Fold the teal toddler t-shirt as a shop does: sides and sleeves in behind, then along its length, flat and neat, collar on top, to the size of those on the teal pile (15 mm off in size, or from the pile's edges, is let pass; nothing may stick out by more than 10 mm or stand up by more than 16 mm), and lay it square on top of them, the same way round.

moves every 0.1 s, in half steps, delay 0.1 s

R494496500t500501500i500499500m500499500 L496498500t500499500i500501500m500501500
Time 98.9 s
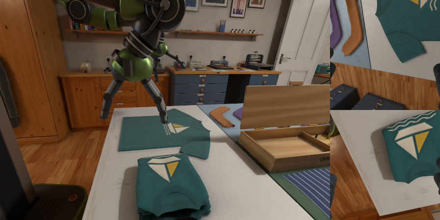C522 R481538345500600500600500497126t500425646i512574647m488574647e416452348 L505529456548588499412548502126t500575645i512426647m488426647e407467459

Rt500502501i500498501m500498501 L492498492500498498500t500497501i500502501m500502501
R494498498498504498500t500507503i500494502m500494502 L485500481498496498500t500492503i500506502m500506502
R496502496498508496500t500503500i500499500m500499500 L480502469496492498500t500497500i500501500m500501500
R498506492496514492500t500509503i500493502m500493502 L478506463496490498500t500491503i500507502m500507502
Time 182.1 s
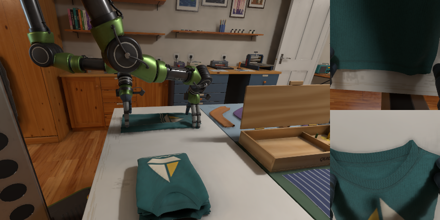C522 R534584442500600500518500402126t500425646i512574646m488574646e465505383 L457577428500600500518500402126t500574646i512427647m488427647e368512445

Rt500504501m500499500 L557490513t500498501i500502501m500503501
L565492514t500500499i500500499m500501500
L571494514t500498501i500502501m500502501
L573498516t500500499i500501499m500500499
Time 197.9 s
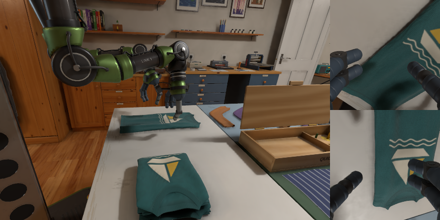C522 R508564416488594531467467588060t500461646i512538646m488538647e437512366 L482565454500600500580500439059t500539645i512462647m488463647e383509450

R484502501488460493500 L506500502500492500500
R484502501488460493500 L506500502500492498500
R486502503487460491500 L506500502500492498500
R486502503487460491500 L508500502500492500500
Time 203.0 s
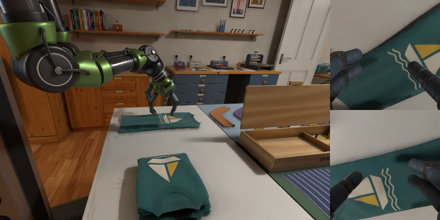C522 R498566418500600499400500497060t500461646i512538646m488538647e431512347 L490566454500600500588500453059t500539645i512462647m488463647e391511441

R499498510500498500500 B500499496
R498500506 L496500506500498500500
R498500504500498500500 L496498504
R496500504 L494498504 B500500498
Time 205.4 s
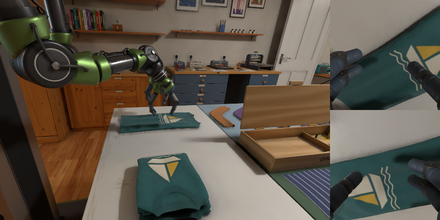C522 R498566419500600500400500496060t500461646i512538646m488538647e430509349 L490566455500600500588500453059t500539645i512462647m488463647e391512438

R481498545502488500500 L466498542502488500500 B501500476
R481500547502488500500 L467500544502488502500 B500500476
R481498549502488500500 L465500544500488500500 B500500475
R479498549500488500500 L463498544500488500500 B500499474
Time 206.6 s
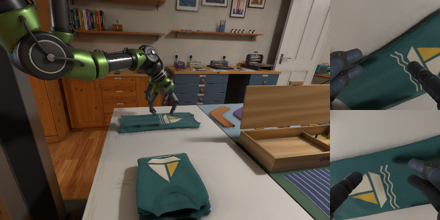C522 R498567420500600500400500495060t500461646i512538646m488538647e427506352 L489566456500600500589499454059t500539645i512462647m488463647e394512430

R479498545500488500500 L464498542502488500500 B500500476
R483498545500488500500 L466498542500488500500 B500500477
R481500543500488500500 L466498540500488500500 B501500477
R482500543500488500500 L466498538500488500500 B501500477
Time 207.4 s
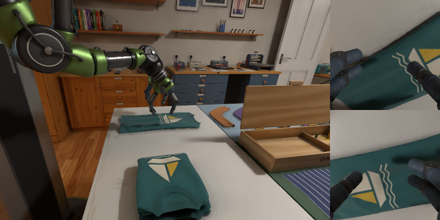C522 R498567421500600499400500494060t500461646i512538646m488538647e425502354 L489566457500600500589500455059t500539645i512462647m488463647e397511423

R484498535500490500500 L472500532500490500500 B500500481
R486500533500492500500 L476498529502492500500 B500500483
R486498531500492500500 L476498527502492500500 B500500484
R486498529500492500500 L478498527500492500500 B500500485
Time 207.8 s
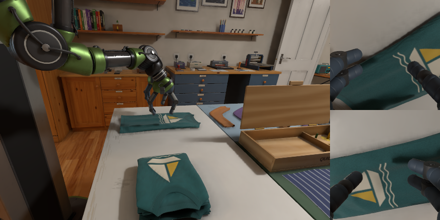C522 R498566421500600500400500494060t500461646i512538646m488538647e424501355 L488566457500600500589500455059t500539645i512462647m488463647e399510420

R486498527500492500500 L477498525500492500500 B501500486
R487498525500494500500 L481498521500494500500 B501500487
R489498521502494500500 L483498519 B500499488
R491498519 L483500517500496502500 B500499490
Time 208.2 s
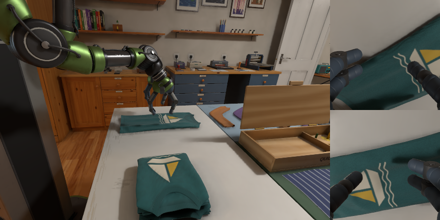C522 R497567422500600499400500494060t500461646i512538646m488538647e423500357 L488566457500600500589500455059t500539645i512462647m488463647e400510418

R491498515500496500500 L483498515500496500500 B500500492
R491498515500496500500 L485498513500494500500 B500501493
R493500512 L491498513 B500500493
R495500510 L493500510 B500500495
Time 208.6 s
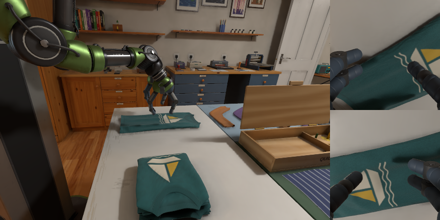C522 R497566422500600500400500494060t500461646i512538646m488538647e423499357 L488566457500600500589500455059t500539645i512462647m488463647e401510416

R496498506500498500500 L494498504502498500500 B500500497
L494498502 B500500498
L496498500
hold
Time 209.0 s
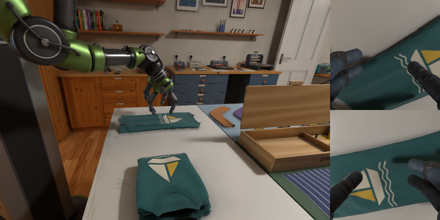C522 R497566422500600500400500494060t500461646i512538646m488538647e423498357 L488566458500600500590500455059t500539645i512462647m488463647e402510415

hold
R498502498 L500502496500494500500
R498506498500498500500 L502506494500486500500
R498510498500496500500 L501510490500478500500
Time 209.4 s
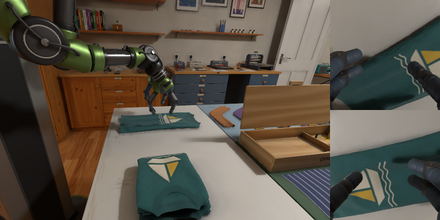C522 R497567422500600500400500494060t500461646i512538646m488538647e423498357 L488567457500600500590500457059t500539645i512462647m488463647e402510415

R498512498500494500500 L503512488500472498500
R498512498500494500500 L503512486500468498500
R498514498500494498500 L505514484500466500500
R496516498500494498500 L505516484500464500500
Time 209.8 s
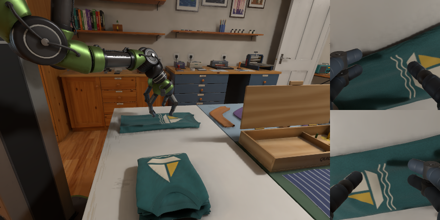C522 R497569422499600500400499490060t500461646i512538646m488538647e423498357 L489569455500600500596500473059t500539645i512462647m488463647e399509415

R496518496500494500500 L507518486500464500500
R496518498502492500500 L505518486500464498500
R498516496502492500500 L505516484500464498500
R498516496 L503516484500466498500
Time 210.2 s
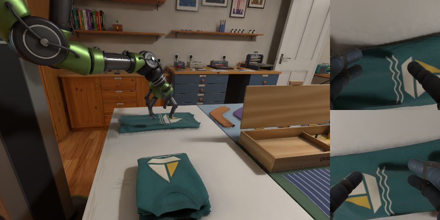C522 R497572422500600500401500486060t500461646i512538646m488538647e423498357 L491572453500600500600500495059t500539645i512462647m488463647e396509416

R498514496500494500500 L503514486500468500500
R498512498 L503512488500472500500
R498510500500496500500 L503510490500478500500
R498514498 L502514494500486500500
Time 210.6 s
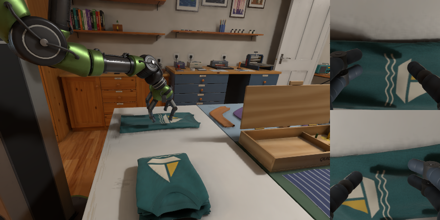C522 R497575421500600500401500483060t500461646i512538646m488538647e423498357 L492575451500600500599500514059t500539645i512462647m488463647e394508417

R498520498 L500520496
R498524498 L498524498
R498524498 L498524498
R498520500 L498522498
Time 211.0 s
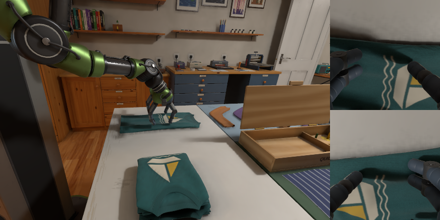C522 R497579421500600500402500482060t500461646i512538646m488538647e424498357 L492579450500600500598500518059t500539645i512462647m488463647e394509418

R498518500 L498518500
R498512500 L498512500
R498508498 L498508498
L498502498
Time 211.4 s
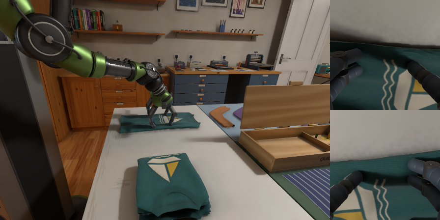C522 R497582422500600500402499482060t500461646i512538646m488538647e425497359 L492582450500600500598500518059t500539645i512462647m488463647e395509419

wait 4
R498500498m500501500
R498500496 L498498496
hold
hold
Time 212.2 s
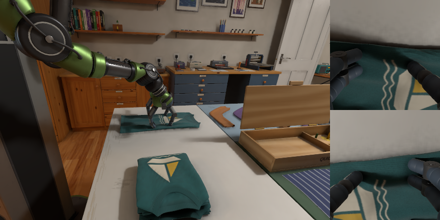C522 R497582421500600500402500482060t500461646i512538646m488538646e425497359 L492582450500600500598500518059t500539645i512462647m488463647e395509419

Rt500500499
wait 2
R496500498 L498500498
R496502498 L498502498
R498504498t500500501m500499500 L498504498
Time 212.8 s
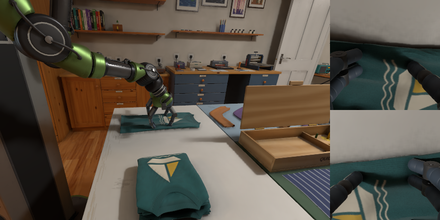C522 R497583421500600500402500482060t500461645i512538646m488538646e425497358 L492582450500600500598500518059t500539645i512462647m488463647e395509419

R498504498 L498504498
R498504500
L498502498
R498504498 L498504498
R498504498
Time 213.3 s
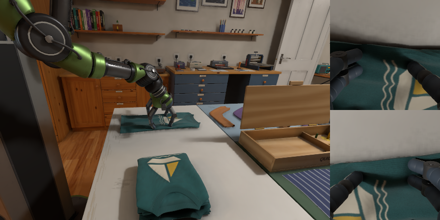C522 R497583421500600500402500482059t500461646i512538646m488537646e425497359 L492583450500600500598500518059t500539645i512463647m488463647e395509419

hold
R498504498m500500501
Lm500499500
hold
Ri500499501 L498504498
Rt500499500 Li500499500
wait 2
Ri500499500 Lt500500501
R498506498 Li500499501
R498506498500500502500 L498504498500500502500
Rm500500499
R498504498
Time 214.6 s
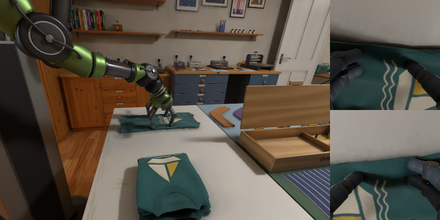C522 R497583421499600500402499482059t500461646i512538647m488538647e425496359 L492583450500600500598500518059t500539646i512462646m488462646e395509419

Rt500499500i500499499
Rm500501500
R498506498i500500499 Lt500500499
Rm500501501
hold
Lt500501500
hold
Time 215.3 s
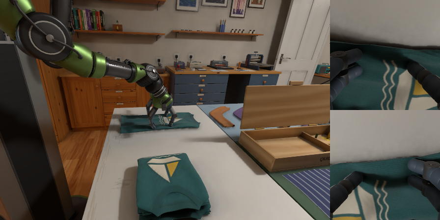C522 R497583421499600500402499482059t500461645i512538646m488538646e426496359 L492583450499600500598501518059t500539645i512462647m488462646e396509419

Ri500500501m500500501
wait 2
Rt500502500i500498500m500498500 Lt500497500i500502500m500502500
Rt500508499i500494499m500494499 Lt500492499i500507499m500506499
Rt500513498i500490499m500490499 Lt500486498i500511499m500511499
Rt500514498i500489499m500489499 Lt500486498i500511499m500511499
Rt500514497i500488498m500488498 L498504500t500487498i500512499m500511499
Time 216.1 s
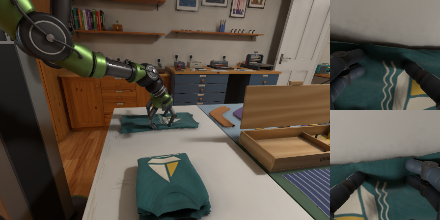C522 R497583421499600500402499482049t500467644i512534646m488534646e426496359 L492583450499600500598501518048t500532644i512467646m488467646e396509419

Rt500508499i500492499m500492499 Lt500493499i500508499
Rt500503500i500496500 L500504500t500498500i500505500m500504500
Rt500496502i500502501m500501501 Lt500504502i500499501m500498501
R498504498t500491503i500505502m500505502 Lt500508502i500495501m500494501
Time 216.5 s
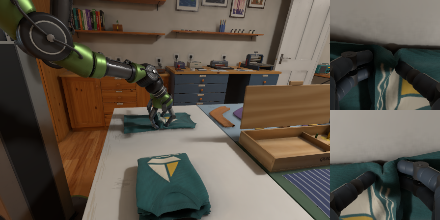C522 R497584421499600500402499482028t500479643i512524645m488524644e426496359 L492584450499600500598501518028t500522643i512476645m488477645e396509419

Rt500490502i500506501m500507502 Lt500509502i500494501m500493501
Rt500490502i500506501m500507502 Lt500509502i500493502m500493501
Rt500491502i500506501m500507502 Lt500508502i500493502m500494501
Ri500505501 Lt500507502i500494502
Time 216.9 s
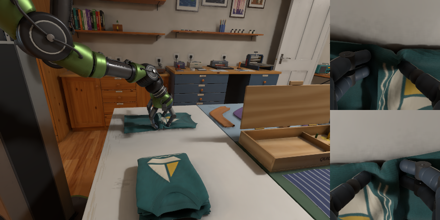C522 R497583421499600500402499482039t500472645i512528646m488527646e426496359 L492583450499600500598501518038t500528645i512473645m488472646e396509419

Rt500494501m500506501 Lt500506501i500494501m500496501
Rt500501500i500499500m500499500 Lt500498500i500501500m500501500
Rt500508498i500494499m500494499 Lt500492498i500506499m500506499
R498506496t500514497i500489498m500490498 Lt500486496i500510498m500510498
Rt500516496i500488497m500488497 Lt500484496i500512498m500512498
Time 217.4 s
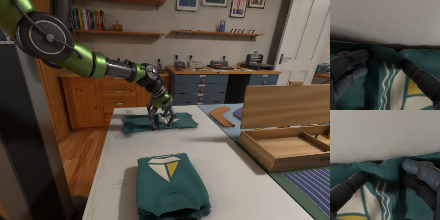C522 R497583421499600500402499482043t500470645i512530647m488529646e426496359 L492583450499600500598501518042t500530645i512471646m488470646e396509419

Rt500516495i500486497m500486497 Lt500484495i500513497m500513497
R498504496t500510497i500491498 L498502498t500490498
R498504498t500503500i500496500m500496500 Lt500497500i500505500m500504500
Rt500498503m500499502 L498502498t500502503i500501502m500500502
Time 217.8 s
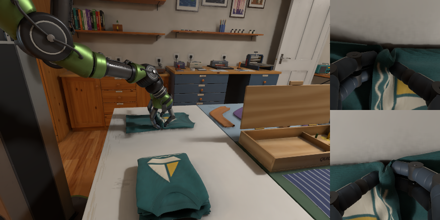C522 R497584421499600500402499482012t500487640i512516644m488515643e426496359 L492584450499600500598501518012t500513640i512484643m488484643e396509419

R498504498t500496503i500502502m500501502 Lt500503503i500499502m500499502
Rt500496503m500501502 L498504498t500503503m500498502
hold
R498508496t500497502m500502502 Lt500503501i500499501
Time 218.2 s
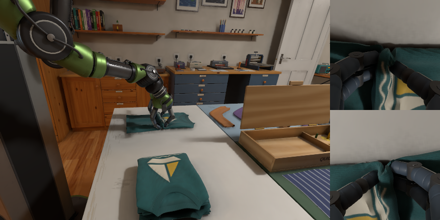C522 R497584421499600500402499482014t500485643i512516645m488515644e426496359 L492584450499600500598501518013t500514643i512485645m488484645e396509419

Rt500496501i500502501 Li500498501
Rt500494501i500504501m500504501 Lt500506501i500496501m500496501
R496506496t500492502i500505502m500507502 Lt500508502i500494502m500494501
Rt500493502i500506502 Lt500508502i500493502
Rt500493502i500506501m500508502 L498506500t500508502i500493502m500494502
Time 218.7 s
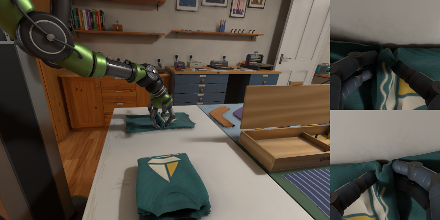C522 R497584421499600500402499482020t500481644i512518646m488517645e426496359 L492584450499600500598501518019t500518644i512483645m488482645e396509419

Rt500493502i500506501m500508502 Lt500508502i500493502m500494502
Rm500508502 L498506500i500493502
Rt500494502i500504501 Lt500507502i500493502m500495501
Rt500501500i500499500m500500501 L498504498t500500501i500499500m500501500
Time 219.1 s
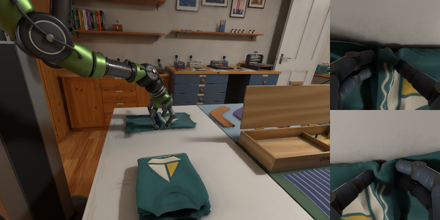C522 R497583421499600500402499482028t500477645i512523647m488522646e426496359 L492583450499600500598501518028t500523645i512478646m488478646e396509419

R498506496t500506498i500495499m500495499 Lt500494498i500504499m500505499
Rt500511497i500491498m500492498 Lt500489497i500509498m500509498
Rt500511496i500491497m500491497 L498506500t500487495i500510497m500510497
Rt500514495i500488496m500488497 Lt500485494i500513496m500513496
R498504498t500511496i500490497
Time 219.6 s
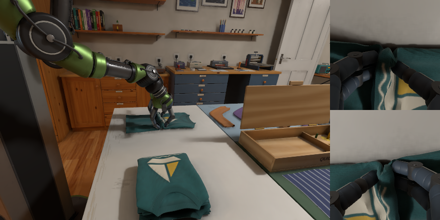C522 R497584421499600500402499482013t500486643i512516645m488516644e426496359 L492584450499600500598501518013t500515643i512485644m488484645e396509419

R498504498t500507498i500494499m500493499 L498502498t500493498i500506499m500507498
Rt500503500i500497500m500495500 Lt500496500i500504500m500504500
Rt500501501i500499501m500498501 L498504498t500497500i500503500m500502500
R498506498t500499501i500500501m500499501 Lt500498500i500502500m500501500
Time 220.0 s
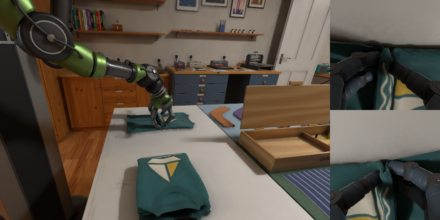C522 R497584421499600500402499482006t500489642i512512644m488513644e426496359 L492584450499600500598501518007t500512642i512488644m488488644e396509419

Rt500499501i500501501m500500501 Lt500500501i500500501m500500501
Rt500498502 Lt500501501i500499501m500499501
Rt500499501 Lt500498500i500502500m500502500
Lt500496499i500503500m500503499
R498506496t500504499i500497499m500496499 L498506500t500491497i500507498m500507498
Rt500509497i500493498m500492498 Lt500486494i500511496m500511496
Rt500515493i500487495m500487495 Lt500482491i500515494m500515494
Rt500519490i500484493m500483493 Lt500481490i500516493m500516493
Rt500520489i500484493m500483493
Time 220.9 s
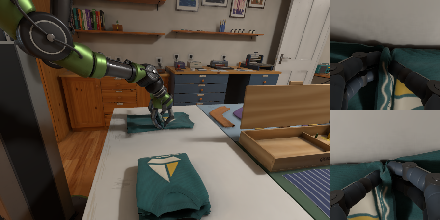C522 R497584421499600500402499482004t500490643i512510645m488512645e426496359 L492584450499600500598501518005t500511643i512489644m488490644e396509419

Rm500483493 Lt500481490
hold
R498508496
hold
R496506496
hold
R498506498498500500500
R498506498 L498504498
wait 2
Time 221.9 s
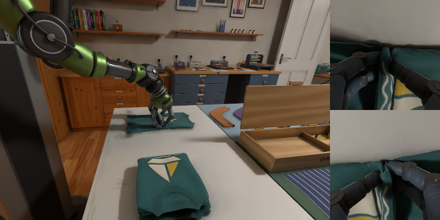C522 R497584421499600500402499482004t500490643i512510645m488512645e426496360 L492584450499600500598501518005t500511643i512489644m488490644e396509419

R498500496 L502496500
R500492496500502500500 L504490502
R502484496 L506482502500502500500
R504476498500504500500 L506476502
R504470500 L506470500
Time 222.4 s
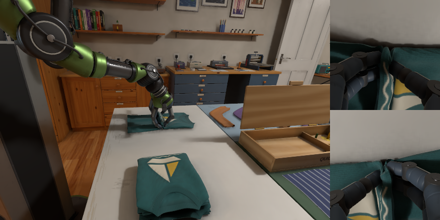C522 R497583421498600500402498482004t500490643i512510645m488511645e426496359 L493583450499600500598501518004t500511643i512489644m488490644e396509419

R504468500m500483493 L506468500500502500500
R506466500500502500500 L508464500
R506464500 L510464501500504498500
R508462500500504498500 L510462501
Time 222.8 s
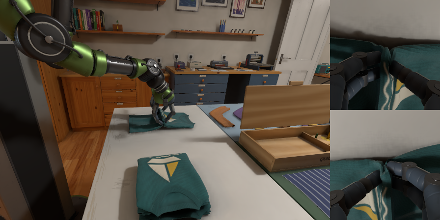C522 R499578421498600500401498484004t500490643i512510645m488511645e425497358 L494577450498600500599502516004t500511643i512489644m488490644e397509419

R508462500 L510462501
R508460500500504498500 L510458501500502500500
R506458500 L510458501500504500500
R506456500500504500500 L512456501
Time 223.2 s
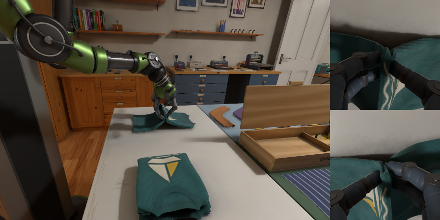C522 R500571421499600500401499486004t500490643i512510645m488511645e425497358 L496571451499600500599501515004t500511643i512489644m488490644e398510420

R508454502 L512454501500504500500
R510454501500504500500 L512452501500504500500
R510452501 L512452501500504500500
R508452502500504500500 L512454501
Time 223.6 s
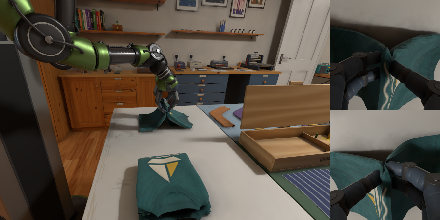C522 R502564422499600500401499488004t500490643i512510645m488511645e426497358 L499563451499600500599501512004t500511643i512489644m488490644e400510421

R508452502500504500500 L512452499500504500500
R508452502500504500500 L512452499
R508452502 L512452501500504500500
R508452500500504500500 L512454501500504500500
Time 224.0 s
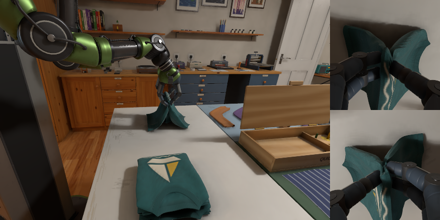C522 R504555422499600500401499490004t500490643i512510645m488511645e427496359 L501555452499600500599501510004t500511643i512489644m488490644e403511422

R508454500 L512452501
R508454500500504498500 L512454501500504498500
R508456500 L510456501
R508456502500504498500 L510458501
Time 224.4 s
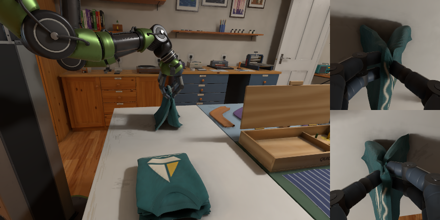C522 R506547423499600500400499492004t500490643i512510645m488511645e428495360 L504547452499600500600501508004t500511643i512489644m488490644e407511423

R508458502 L510458499500502500500
R506460502500504500500 L510460499500504500500
R506462500 L510462501
R506464500 L508464502500504500500
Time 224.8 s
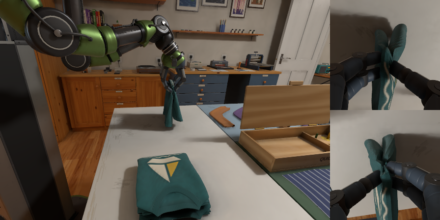C522 R508540423500600500400500494004t500490643i512510645m488511645e430493361 L506540452500600500600500507004t500511643i512489644m488490644e411512425

R506466500500502500500 L506466500
R504468500 L506468500
R502472498500504500500 L504472500500502500500
R502474498 L506472500
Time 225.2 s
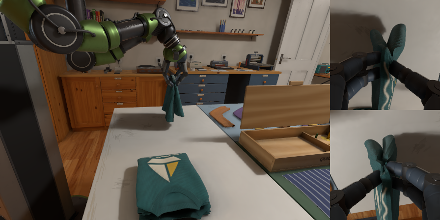C522 R509534423499600500400499495004t500490643i512510645m488511645e431492362 L508534453499600500600501505004t500511643i512489644m488490644e415512426

R502478500 L504476500
R502484500 L502484500
L500492498500502500500
L498496498
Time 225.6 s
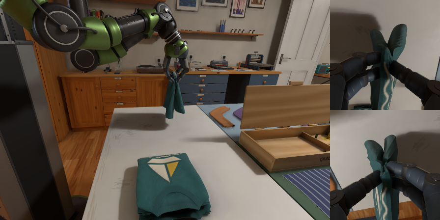C522 R510531423499600500400499496004t500490643i512510645m488511645e432491363 L509530453500600500600500505004t500511643i512489644m488490644e418512427

hold
hold
hold
hold
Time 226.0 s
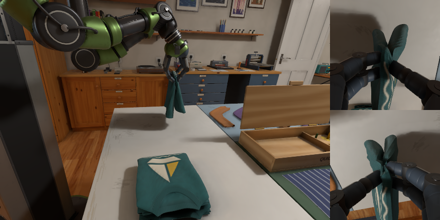C522 R510530423499600500400499496004t500490643i512510645m488511645e432491363 L509530453499600500600501504004t500511643i512489644m488490644e418512427

hold
hold
hold
hold
